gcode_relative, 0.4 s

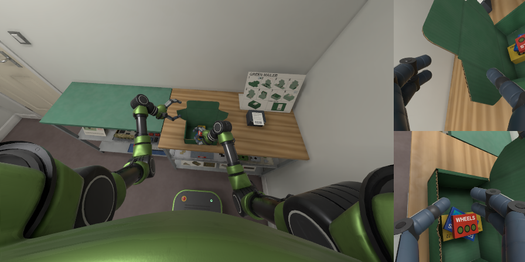R 504 38 942, 46 63 -63, 82 -3 57, 27, tips 0 -21 144, 12 23 146, -12 23 146. L 629 155 1041, 47 -84 -27, -53 -2 -84, 75, tips 0 47 145, 12 -45 146, -12 -46 147. Base. Camera 100 5 1702, 49 3 -87, 7 -100 0

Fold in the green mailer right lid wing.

T1 G91 G1 X-6.0 Y3.1 Z-20.6 A-0.6 B9.7 C-8.6 S30.1
T1 M100 (thumb) 0.0 -3.2 1.0
T1 M100 (index) 0.0 1.5 0.9
T1 M100 (middle) 0.0 1.5 0.9
T2 G91 G1 X15.4 Y-1.9 Z-9.7 A-0.3 B3.6 C1.9 S76.1
